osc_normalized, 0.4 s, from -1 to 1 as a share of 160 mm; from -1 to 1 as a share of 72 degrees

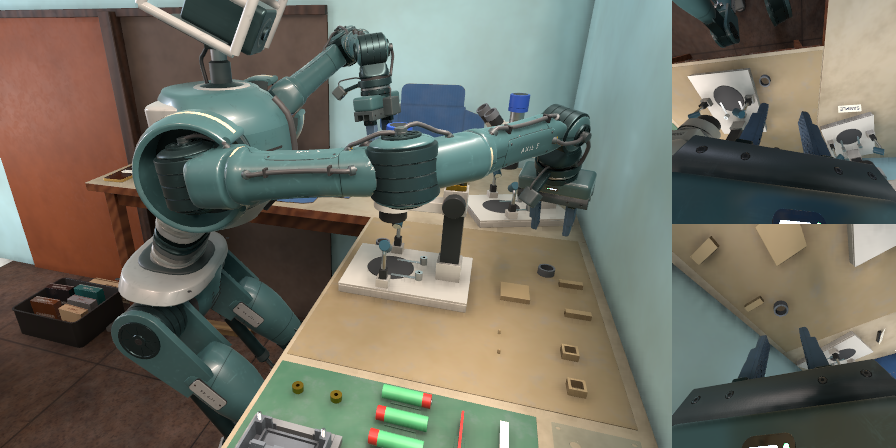R 634 -48 118, 19 34 -92, -87 49 0, 43. L 325 137 198, 14 -9 -99, 53 85 0, 43. Base. Camera 325 -852 472, -9 91 -41, 100 10 -1

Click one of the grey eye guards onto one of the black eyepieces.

[0.093, 0.127, -0.258, 0.008, -0.003, 0.023, 0.22, 0.044, 0.025, -0.035, -0.006, -0.005, -0.010, 0.21, 0.000, 0.000, 0.000]
